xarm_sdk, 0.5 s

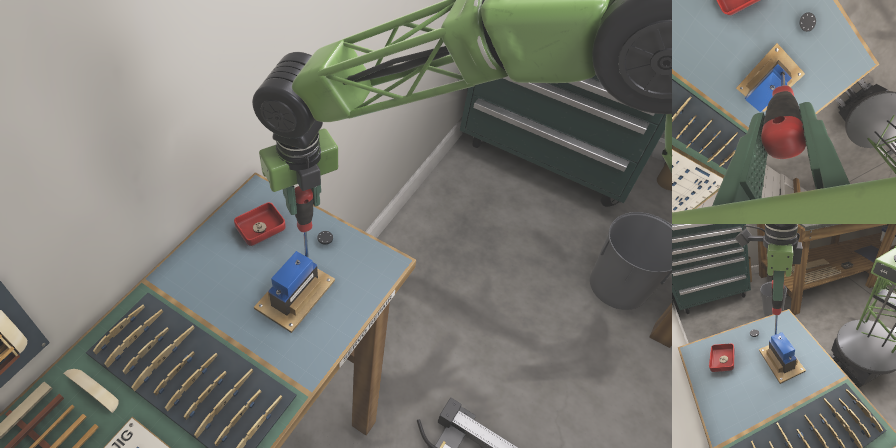R 903 -52 1087, 0 -2 -100, -68 -73 1, 31. Base. Camera 599 541 1886, 24 -57 -79, -93 -37 -1
arm.set_servo_cartesian([903.3, -51.5, 1086.7, 179.3, -0.8, -42.9])
arm.set_gripper_position(250)
base.move(0.0, 0.0, 0.0)

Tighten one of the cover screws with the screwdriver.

arm.set_servo_cartesian([904.3, -50.9, 1083.6, 179.2, -0.8, -90.0])
arm.set_gripper_position(11)
base.move(-0.1, 0.1, 0.0)
